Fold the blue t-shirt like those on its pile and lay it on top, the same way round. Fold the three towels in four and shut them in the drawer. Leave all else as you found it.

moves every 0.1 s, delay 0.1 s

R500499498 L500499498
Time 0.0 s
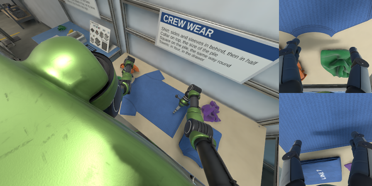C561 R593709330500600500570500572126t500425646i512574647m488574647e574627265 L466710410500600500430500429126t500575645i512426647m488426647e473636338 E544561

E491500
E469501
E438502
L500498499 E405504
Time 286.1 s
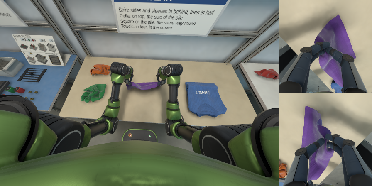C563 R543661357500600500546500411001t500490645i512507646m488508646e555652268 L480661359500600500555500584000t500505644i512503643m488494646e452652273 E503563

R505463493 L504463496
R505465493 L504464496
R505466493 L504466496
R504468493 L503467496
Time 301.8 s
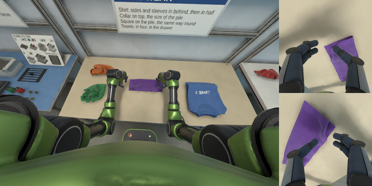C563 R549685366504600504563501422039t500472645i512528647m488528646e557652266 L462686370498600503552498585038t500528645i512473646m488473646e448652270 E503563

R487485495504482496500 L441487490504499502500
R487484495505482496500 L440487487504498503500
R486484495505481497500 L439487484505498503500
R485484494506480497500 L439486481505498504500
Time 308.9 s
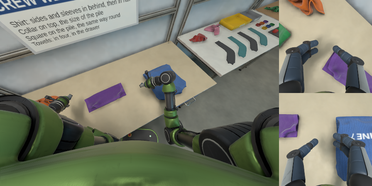C563 R512653353475579557585489552039t500472645i512528647m488528646e554654259 L370657312456582536547487587038t500528645i512473646m488473646e455655246 E503563

E470500
E439500
E413500
E404500
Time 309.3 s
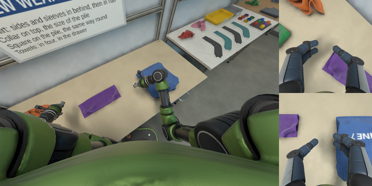C563 R494654353467579552576489565039t500472645i512528647m488528646e550654266 L359657291451582529533487593038t500528645i512473646m488473646e454654238 E494563

E417500
E448500
hold
hold
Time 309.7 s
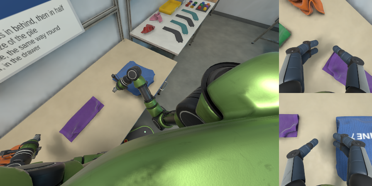C563 R456654344452579539551489586039t500472645i512528647m488528646e537654281 L349657242444582511502487599038t500528645i512473646m488473646e455654223 E475563

hold
hold
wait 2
R508500504504499499500
R515500509508497498500
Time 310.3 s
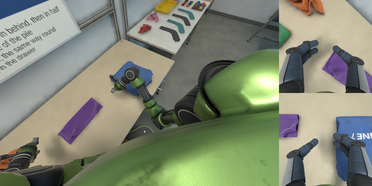C563 R454654344451579538549489586039t500472645i512528647m488528646e536654281 L349657239444582510500487599038t500528645i512473646m488473646e456654222 E474563

R521501512511496498500
R524501514513495498500
R527502515514495497500
R529502516515495497500
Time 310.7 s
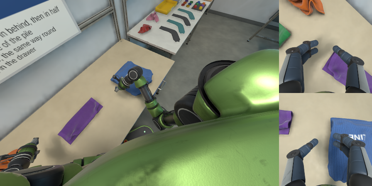C563 R461654348451575545545477587039t500472645i512528647m488528646e538654279 L349657239444582510500487599038t500528645i512473646m488473646e456654222 E474563

R531502516515495497500
R533502516516494496500
R535503517517494496500
R537504517518494496500
